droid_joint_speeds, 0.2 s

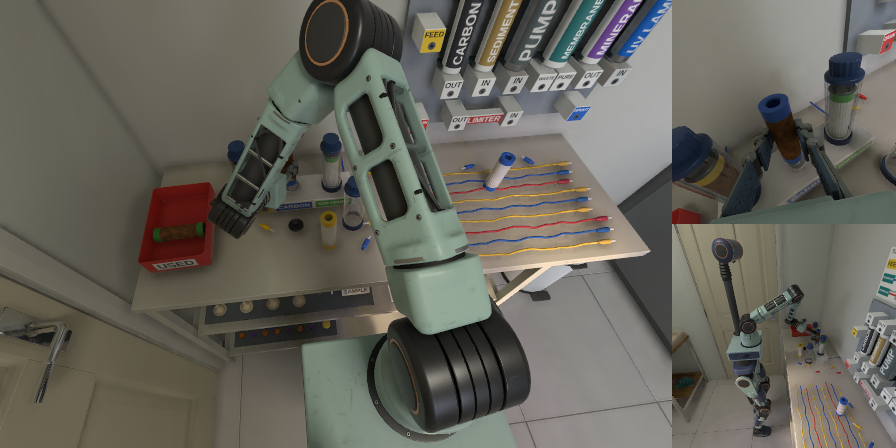R joints -7 59 40 118 -124 85 -28, 570 182 151, 84 -32 -44, -35 -94 0, 37. Torso joints 439. Base. Head -8 57. Camera -10 126 742, 54 -7 -84, -13 -99 0

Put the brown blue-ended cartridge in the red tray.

[0.20, -0.21, 0.43, 0.12, 0.38, -0.32, 0.17, 0.80, -0.001, 0.000, 0.000, 0.00, 0.00, 0.00]
